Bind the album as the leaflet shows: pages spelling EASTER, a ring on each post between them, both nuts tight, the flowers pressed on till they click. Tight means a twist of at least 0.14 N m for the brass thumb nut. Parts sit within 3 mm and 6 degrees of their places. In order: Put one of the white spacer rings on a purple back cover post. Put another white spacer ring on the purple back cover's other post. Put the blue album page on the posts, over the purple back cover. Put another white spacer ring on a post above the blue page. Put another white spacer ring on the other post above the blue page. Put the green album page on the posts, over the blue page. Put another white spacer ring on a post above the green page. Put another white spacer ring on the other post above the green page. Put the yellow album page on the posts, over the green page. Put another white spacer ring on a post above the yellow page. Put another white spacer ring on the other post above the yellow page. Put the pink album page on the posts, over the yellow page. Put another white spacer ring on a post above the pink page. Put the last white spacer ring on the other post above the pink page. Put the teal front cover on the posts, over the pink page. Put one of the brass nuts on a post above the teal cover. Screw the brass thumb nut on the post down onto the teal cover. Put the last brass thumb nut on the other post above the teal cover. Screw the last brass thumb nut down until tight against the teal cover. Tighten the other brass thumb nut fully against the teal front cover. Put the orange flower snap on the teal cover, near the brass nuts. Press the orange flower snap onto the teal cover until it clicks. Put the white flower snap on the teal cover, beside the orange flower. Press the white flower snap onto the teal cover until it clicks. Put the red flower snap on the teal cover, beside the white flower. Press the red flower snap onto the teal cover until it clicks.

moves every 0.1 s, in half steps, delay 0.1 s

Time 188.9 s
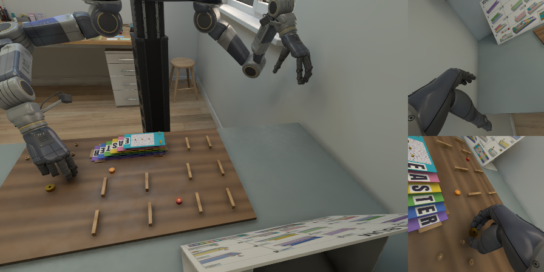C538 R415622351500600500577500436020t515530624i524565625m506565625r490540566l479539560e352558430 L587571435503600497444504583096t515512623i521394624m504394625r487393622l472396602e571586499

Ri500495500m500495500
Rt500498500i500495500m501500500
Rt500502499i500499499m500499499
Rt500508498i499499499m500497498r500500498l500500498
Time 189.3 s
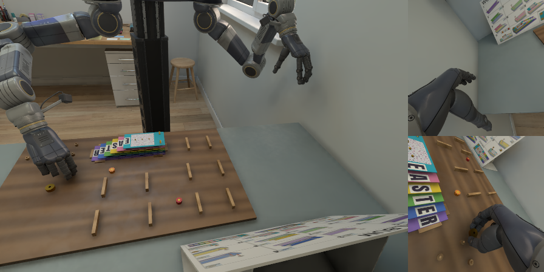C538 R415622351500600500577500436017t515529625i524560626m507562626r490540566l479539560e352558430 L587571435503600497444504583096t515512623i521394624m504394625r487393622l472396602e571586499

Rr500500497
Rt500505499m500498499l500500497
Rr500500497
Rm500497499r500500497l500500498
Rl500501498
